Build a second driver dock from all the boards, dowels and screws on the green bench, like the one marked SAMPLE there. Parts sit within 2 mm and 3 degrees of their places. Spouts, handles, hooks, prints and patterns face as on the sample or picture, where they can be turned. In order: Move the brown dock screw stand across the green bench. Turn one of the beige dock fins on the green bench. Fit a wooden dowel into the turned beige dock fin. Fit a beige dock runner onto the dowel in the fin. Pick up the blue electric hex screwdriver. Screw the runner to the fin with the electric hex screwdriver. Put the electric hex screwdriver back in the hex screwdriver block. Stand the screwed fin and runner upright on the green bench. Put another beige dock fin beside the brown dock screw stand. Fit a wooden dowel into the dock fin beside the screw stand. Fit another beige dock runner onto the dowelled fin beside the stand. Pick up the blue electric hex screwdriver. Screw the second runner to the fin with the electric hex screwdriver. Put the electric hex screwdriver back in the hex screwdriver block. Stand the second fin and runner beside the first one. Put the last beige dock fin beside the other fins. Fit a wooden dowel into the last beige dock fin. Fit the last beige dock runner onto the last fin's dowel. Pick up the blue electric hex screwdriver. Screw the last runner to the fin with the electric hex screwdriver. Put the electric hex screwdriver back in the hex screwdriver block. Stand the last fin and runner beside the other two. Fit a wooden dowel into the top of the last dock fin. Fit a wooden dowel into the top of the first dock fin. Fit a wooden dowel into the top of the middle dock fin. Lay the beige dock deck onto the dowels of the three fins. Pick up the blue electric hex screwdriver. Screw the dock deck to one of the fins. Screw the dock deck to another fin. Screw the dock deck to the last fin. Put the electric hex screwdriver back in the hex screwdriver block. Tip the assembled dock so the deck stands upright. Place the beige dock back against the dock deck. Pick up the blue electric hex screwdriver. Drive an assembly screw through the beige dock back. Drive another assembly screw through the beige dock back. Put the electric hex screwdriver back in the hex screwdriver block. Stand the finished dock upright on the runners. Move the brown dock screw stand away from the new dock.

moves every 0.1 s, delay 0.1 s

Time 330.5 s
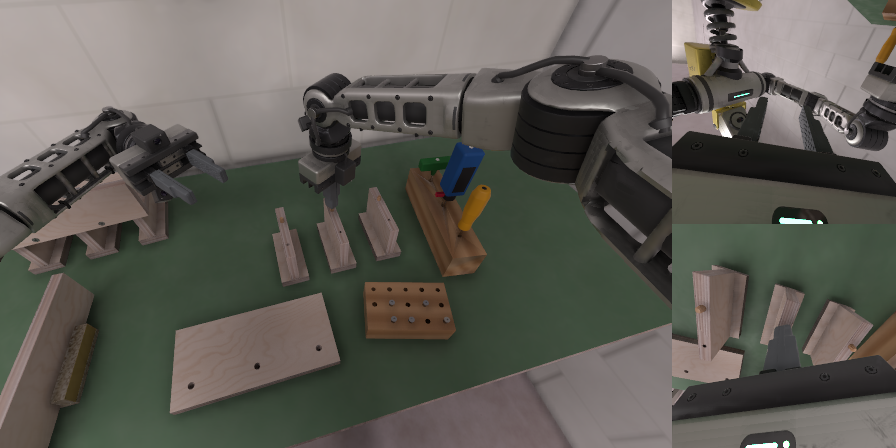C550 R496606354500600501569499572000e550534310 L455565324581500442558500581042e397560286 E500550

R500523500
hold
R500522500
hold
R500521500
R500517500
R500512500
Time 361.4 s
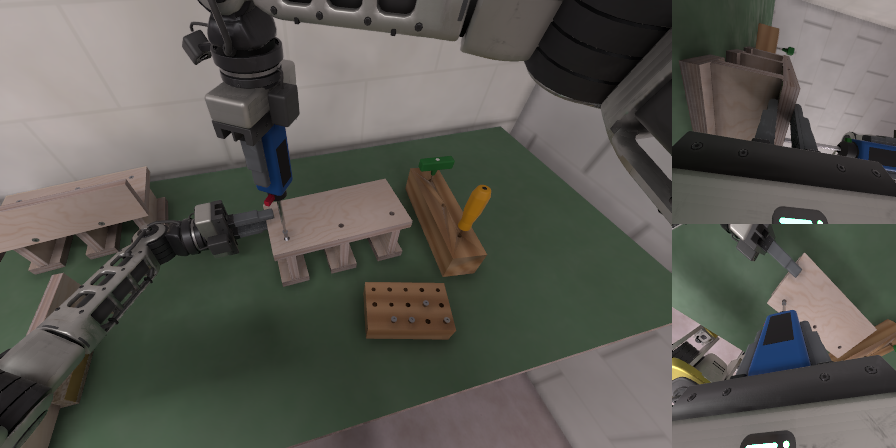C550 R476566332499600500535501594042e544514308 L468607346596500529500400500018e407589261 E500550

R502520502
R502520502
R502521502
hold
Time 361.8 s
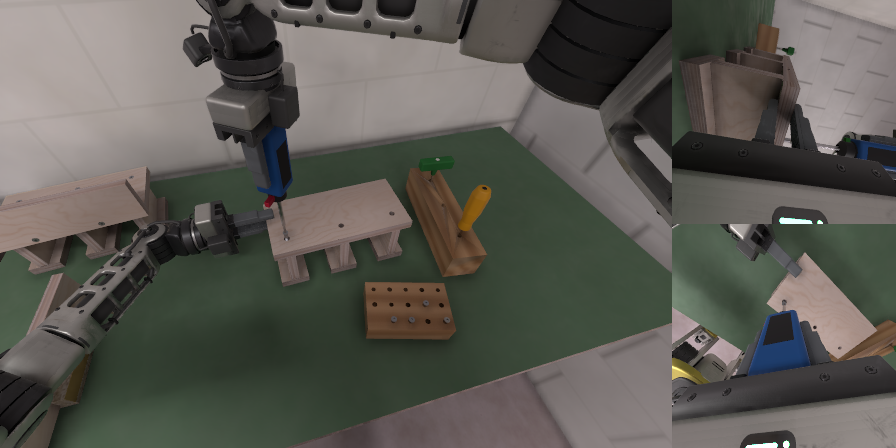C550 R476567332499600500535501594042e544514308 L468607346596500529500400500018e407589261 E500550

R502521502
hold
R502521502
hold
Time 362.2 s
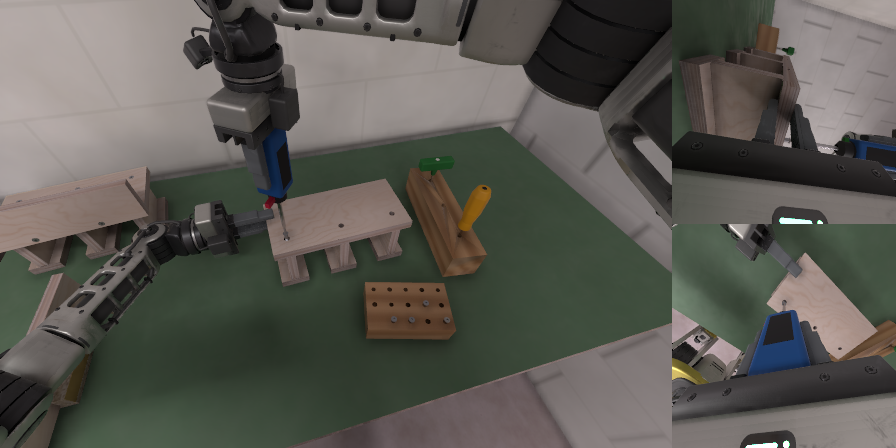C550 R476567332499600500534500594042e544514308 L468607346596500529500400500018e407589261 E500550

R502521503
R502521503
R503521502
R503521502
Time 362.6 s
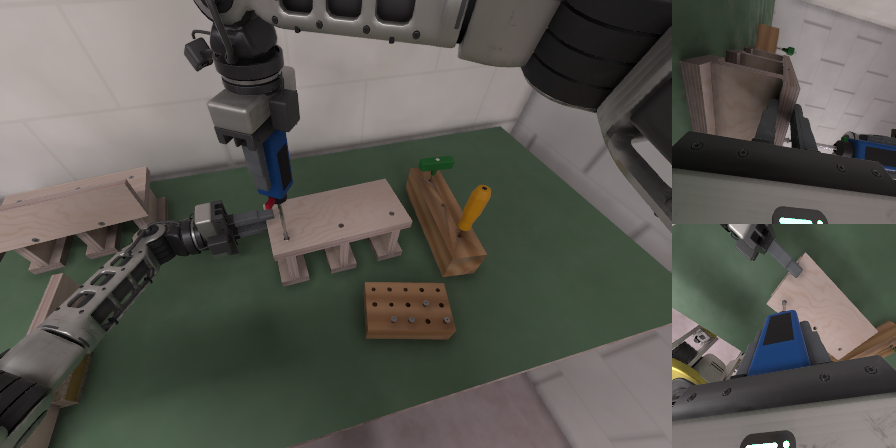C550 R476568332499600500534501594042e544515308 L468607346596500529500400500018e407589261 E500550

R502521502
R502522503
hold
hold
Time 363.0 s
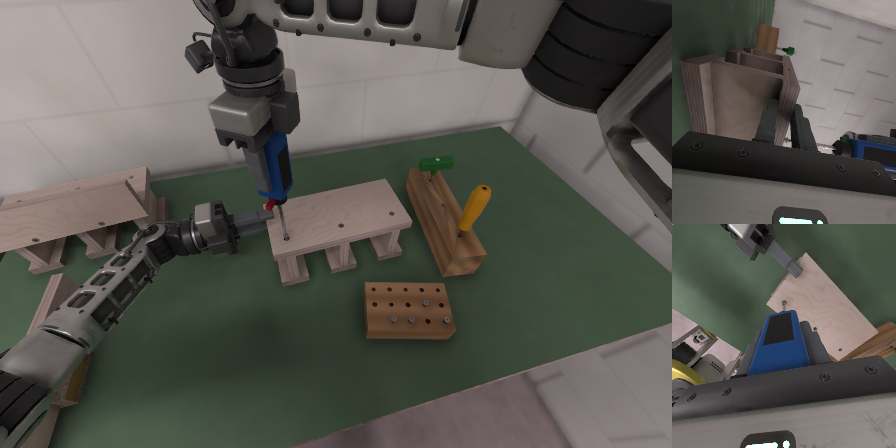C550 R476568332499600500534501594042e544515308 L468607346596500529500400500018e407589261 E500550

R502522502
hold
hold
R503522503
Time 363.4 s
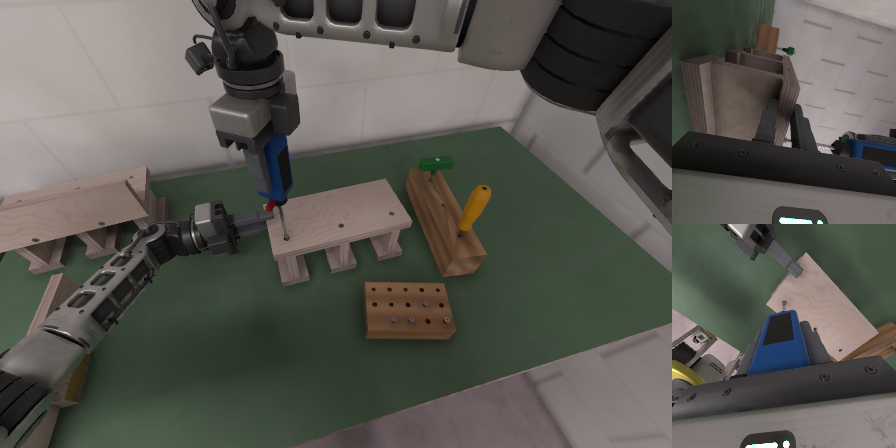C550 R476569332499600500534501594042e544515308 L468607346596500529500400500018e407589261 E500550

hold
hold
R502521502
R502522502
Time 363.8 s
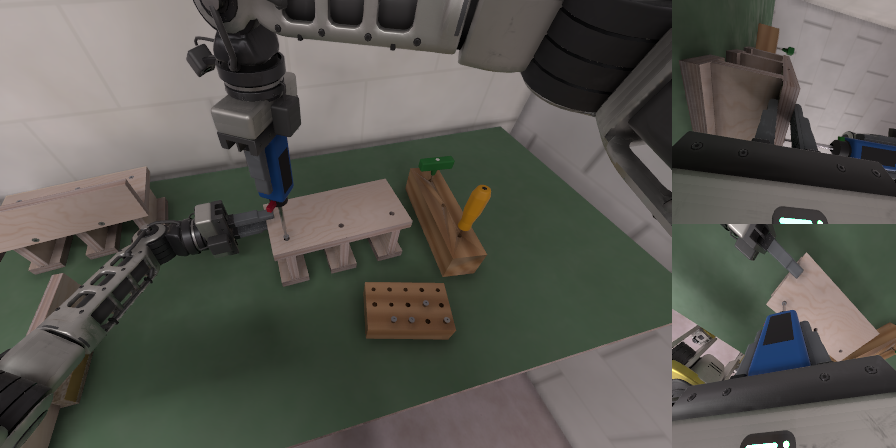C550 R476569332498600500533501594042e544516308 L468607346596500529500400500018e407589261 E500550

hold
hold
R502522503
hold
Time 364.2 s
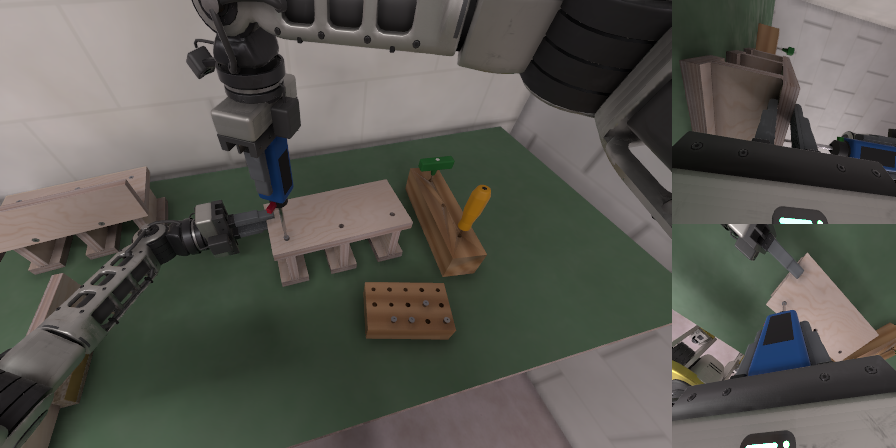C550 R476570332498600500533501594042e544516308 L468607346596500529500400499018e407589261 E500550

R502522502
hold
R503522502
hold
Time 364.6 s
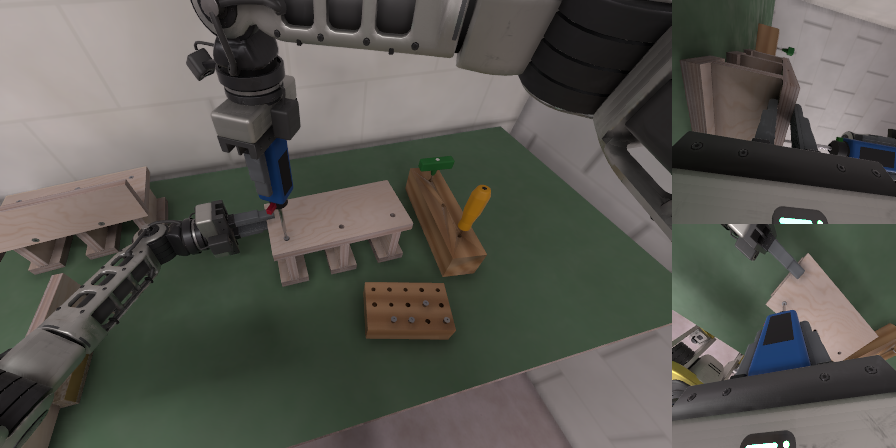C550 R475570332499600500533501594042e544516308 L468607346596500529500400499018e407589261 E500550

hold
R502521503
R502522503
hold
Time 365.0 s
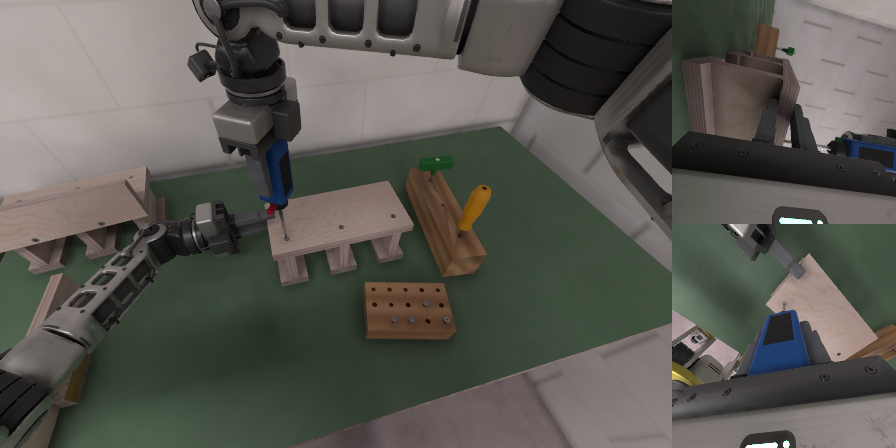C550 R476571332498600499533501595042e544516308 L468607346596500529500400499018e407589261 E500550

hold
R502522502
hold
R502522502
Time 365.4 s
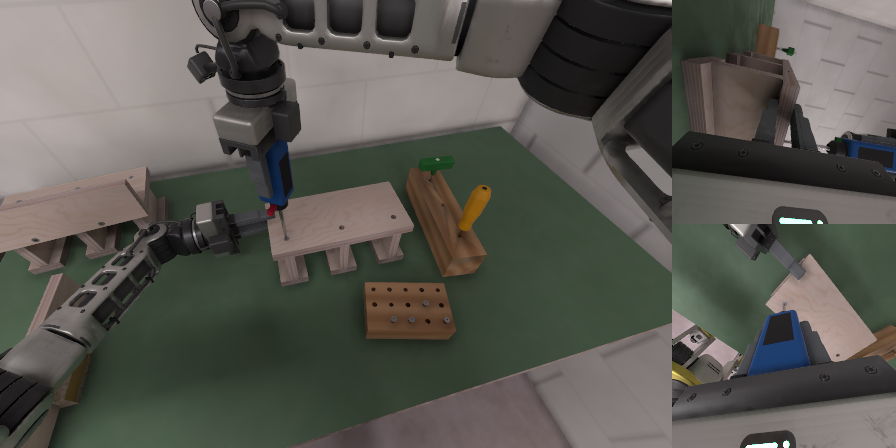C550 R475571332498600500532501595042e544516308 L468607346596500529500400499018e407589261 E500550

hold
R503523503
hold
hold
hold
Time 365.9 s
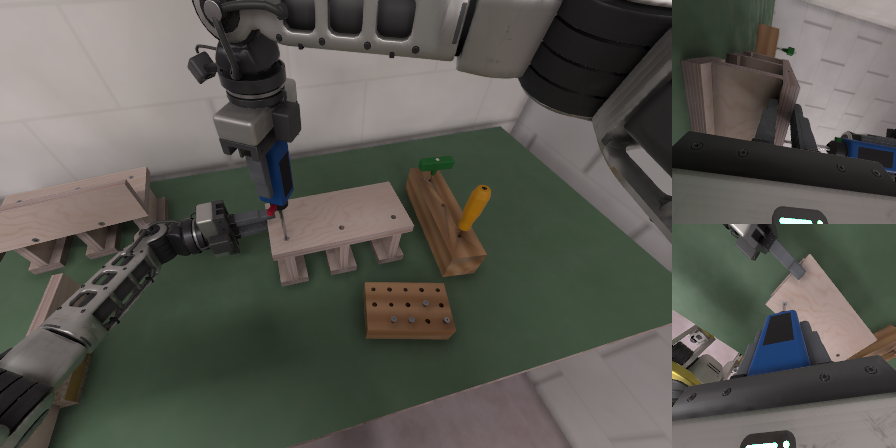C550 R476571332498600500532501595042e544516309 L468607346596500529500400499018e407589261 E500550

R502521502
R501518502
R500513502
R500508502
R499504501500504499500
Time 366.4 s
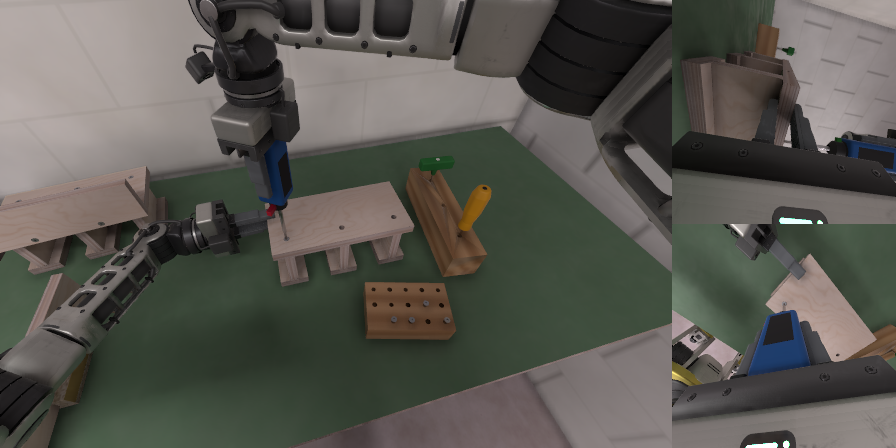C550 R475571331499600500532501595042e544516308 L468606346596500529500400500018e407589261 E500550

R499499501500502499500
R499497501500499499500
R500495501501495500500
R500493500501493500500
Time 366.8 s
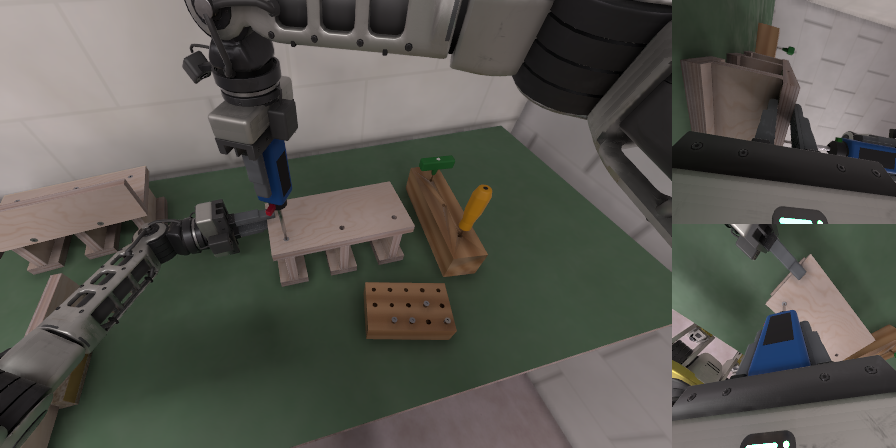C550 R475570331500600499529501596042e543516307 L468606346596500529500400500018e407589260 E500550

R500493500501494500500
R504490497500495500500
R510486493500495500500
R523488486500494500500
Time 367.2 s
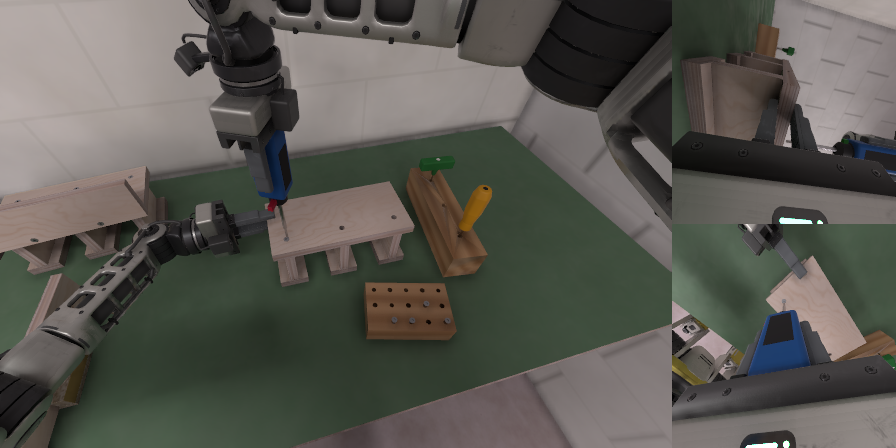C550 R477566330500600500521500598042e546513307 L468606346596500529500400500018e407589260 E500550

R535494478500492500500
R544499473499491500500
R547503471499491499500
R548506470499491499500
